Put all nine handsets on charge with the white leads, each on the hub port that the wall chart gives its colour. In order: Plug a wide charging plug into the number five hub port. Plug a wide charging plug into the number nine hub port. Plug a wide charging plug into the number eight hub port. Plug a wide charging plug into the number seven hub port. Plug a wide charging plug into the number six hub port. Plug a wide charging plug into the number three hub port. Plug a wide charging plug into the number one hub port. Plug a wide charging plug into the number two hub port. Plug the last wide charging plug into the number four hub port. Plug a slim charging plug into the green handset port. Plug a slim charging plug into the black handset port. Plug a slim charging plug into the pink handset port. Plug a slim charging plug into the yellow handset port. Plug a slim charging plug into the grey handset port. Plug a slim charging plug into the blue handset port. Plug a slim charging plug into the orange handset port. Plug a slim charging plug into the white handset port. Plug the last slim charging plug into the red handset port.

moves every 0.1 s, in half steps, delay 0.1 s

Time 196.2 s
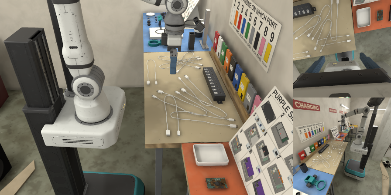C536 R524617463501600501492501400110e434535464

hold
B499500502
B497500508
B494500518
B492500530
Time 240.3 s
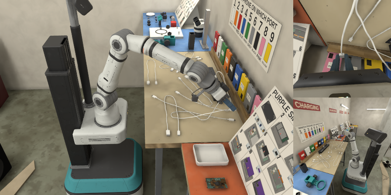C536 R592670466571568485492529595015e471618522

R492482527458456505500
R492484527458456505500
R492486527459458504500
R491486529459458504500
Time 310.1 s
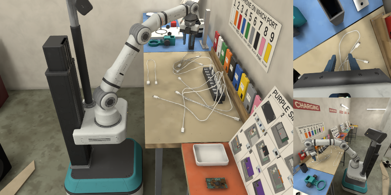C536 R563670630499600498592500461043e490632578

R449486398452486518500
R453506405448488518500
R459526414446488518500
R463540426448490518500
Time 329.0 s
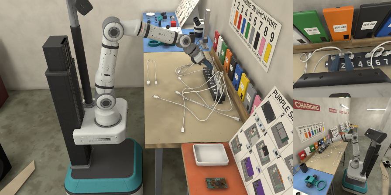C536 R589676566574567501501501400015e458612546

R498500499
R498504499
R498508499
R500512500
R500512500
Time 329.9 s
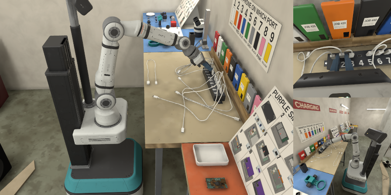C536 R589679566574567501501501400015e459612546

hold
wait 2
R502512501
R502516501
R502520501
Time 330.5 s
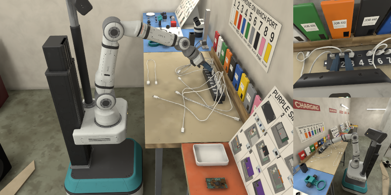C536 R589680566575566501501501400015e459612546

R502524501
R502528501
R502532501
R502530501
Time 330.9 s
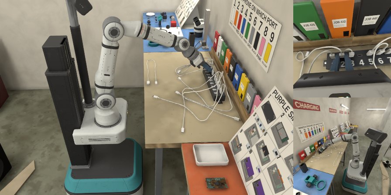C536 R589681566575566501501501400015e459612546

R502502501499500502500
R502502501499500506500
hold
R502502501500500500500
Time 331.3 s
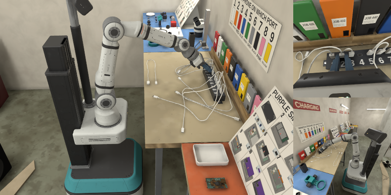C536 R589681566575566501501501400015e459612546

hold
hold
R502502501499500502510
R502502501499500502506
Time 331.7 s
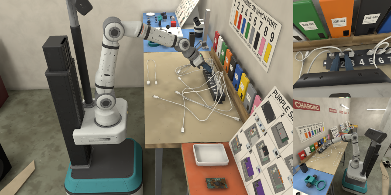C536 R589681566575566501501501400015e459612546

hold
hold
R497500501
R483486499
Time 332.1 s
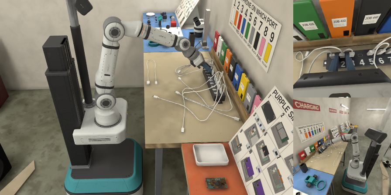C536 R589681566574567501501501400021e459612546

R461468498499500502500
R435446498496496505500
R417434496489490510525
R407436494478480521500
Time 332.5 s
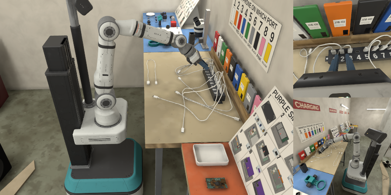C536 R581675565573568501502500400021e451611545

R407448492471472531500
R416462491467468536500
R423474490464466537500
R428482490464466537500
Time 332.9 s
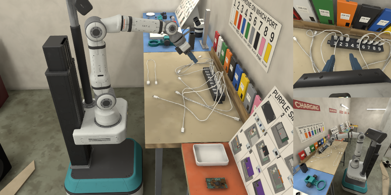C536 R562664564559580499521482404046e438610542

R429486488464466537500
R427488487464466537500
R427492487464468537500
R428494485464468537500
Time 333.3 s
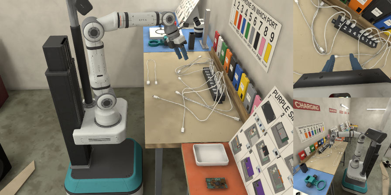C536 R546661561539591488551468420046e435610541

R428498485464466537500
R428500485464466537500
R428504485464468537500
R430508484462468536500
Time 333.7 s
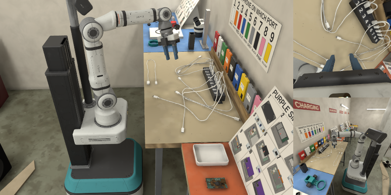C536 R531660558520593471576466445046e433610540

R430510484462466536500
R430516484464466537500
R431526483464468537500
R432544481465468535500
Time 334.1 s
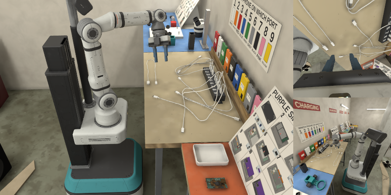C536 R516663555508586449594477475046e431610538

R435560480468468534500
R449576482475476526500
R469582486481486518500
R484570491491492509500
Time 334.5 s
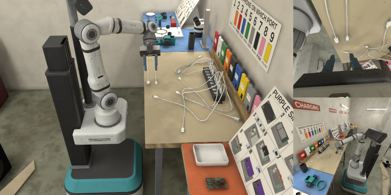C536 R503675550503573432600496500046e430611535

R495550496
R498526499500500500500
hold
hold
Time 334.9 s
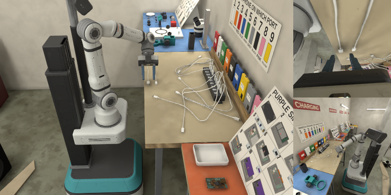C536 R501686549502570428600500503046e433610537

R500500500
R500502500502500501477
R498504499502502501500
R496508498502502501500
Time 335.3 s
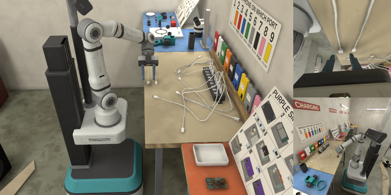C536 R501687549502570429600500503046e433610537

R496510498502502501500
R496512498
R500512500
R500512500
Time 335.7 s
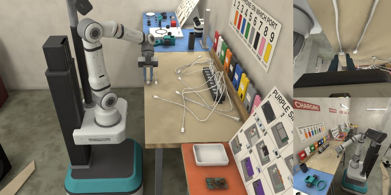C536 R500689549501571429600500502023e433610537

R500510500
R500510500
R500512500
R500500500
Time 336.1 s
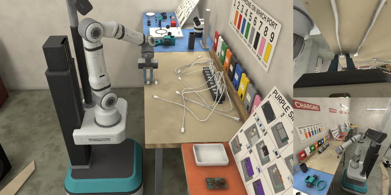C536 R500691549501571429600500501023e434610538

hold
hold
hold
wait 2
R500500500500500500477
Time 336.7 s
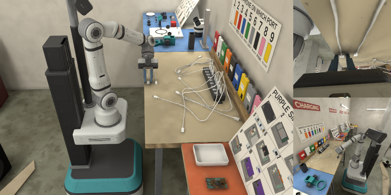C536 R500691549501571429600500502023e434610538

hold
hold
hold
hold
R498488499
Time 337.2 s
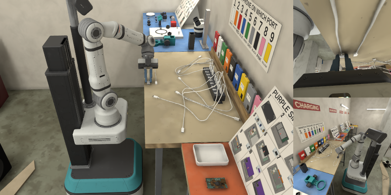C536 R500691549501571429600500502015e434610538

R498474499
R500478500
R502490501
hold
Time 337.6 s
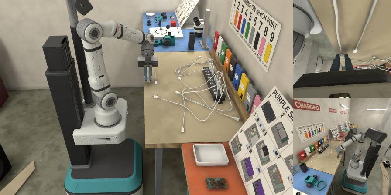C536 R500687549501571430600500502015e432610537

hold
R503478499
R511454500503502499500
R532432501510508491500
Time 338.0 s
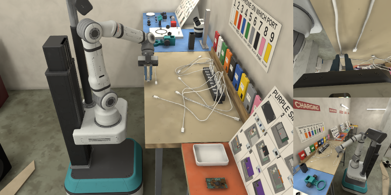C536 R500685549501571429600500502015e432610537

R556422503516516483500
R571432503524524476500
R578448502529530469500
R579464500532532466500
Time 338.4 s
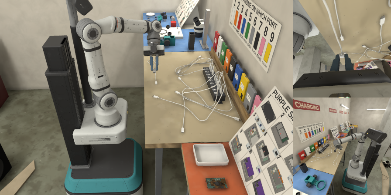C536 R513669550502581441598488487015e433610539

R574472500532534466500
R572478501532534466500
R572484501533532464500
R571488499533532464500
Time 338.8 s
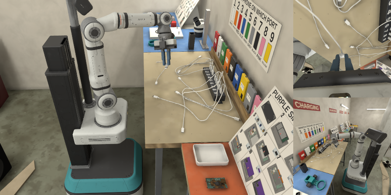C536 R527664550509590458588474461015e435610541

R569490498533534464500
R570494500532534466500
R570496500532532466500
R571498499533532464500
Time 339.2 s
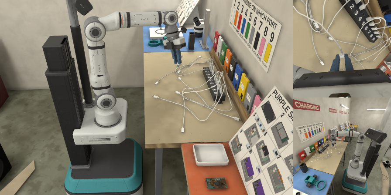C536 R542661550524594477568467434015e438610542

R567500497533532464500
R566502499533532464500
R565504501535534465500
R568508500535534465500
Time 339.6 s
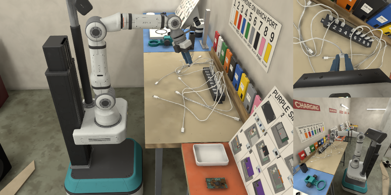C536 R557661550543590492541473413015e439610542

R570512500532532466500
R582520502532532468500
R593528502529530469500
R591544501521520477500
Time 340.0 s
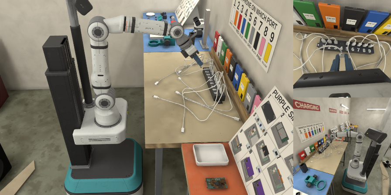C536 R572663550563578501513490401015e444610542

R575552503512510488500
R547550503504504495500
R523542503
R505524502
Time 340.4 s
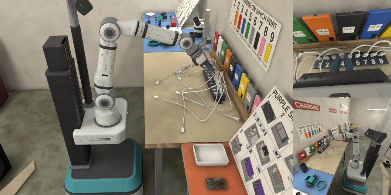C536 R588673550570571502502500400015e456612543

hold
hold
hold
hold
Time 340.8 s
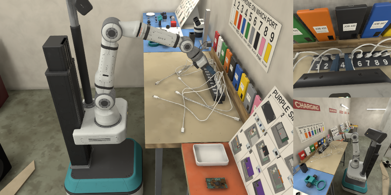C536 R589676550571571502502500400015e458612543

hold
hold
hold
R500506500
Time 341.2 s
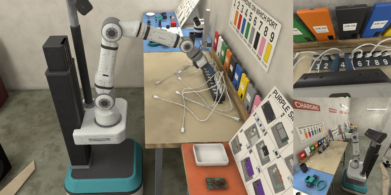C536 R589676551571571502502500400015e458612543

R500510500
R500512500
R500510500
R500512500
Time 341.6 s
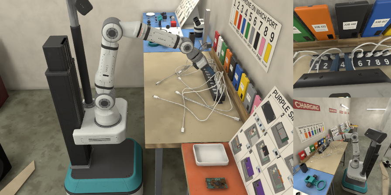C536 R589678551571571501502500400015e458612543

R500512500
R500512500
R500516500
R500518500
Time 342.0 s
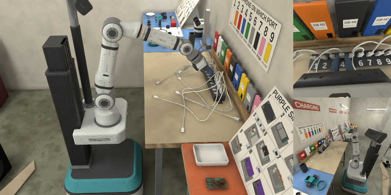C536 R589679551572570502503500400015e459612543

R500522500
R500524500
R500528500
R500524500
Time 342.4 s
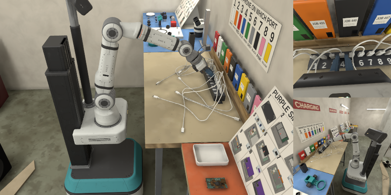C536 R589681551572569502502500400015e459612543

R500530500500500504500
R500534500
R502502501500500504500
hold
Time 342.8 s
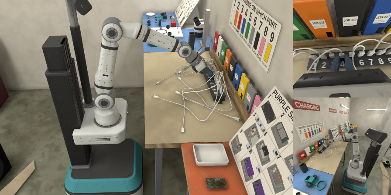C536 R589681551574567502502500400015e458612543

hold
hold
hold
hold
R500504500498500504510
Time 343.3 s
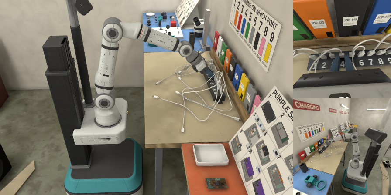C536 R589681551572569502502500400015e459612543

R500504500500500504506
hold
R500502500500500500500
R494492499
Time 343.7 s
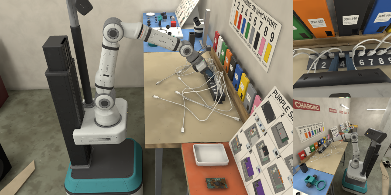C536 R589681551571571502502500400021e459612543

R478478499
R457458498503502503500
R434438495506506511500
R426432489509512524521
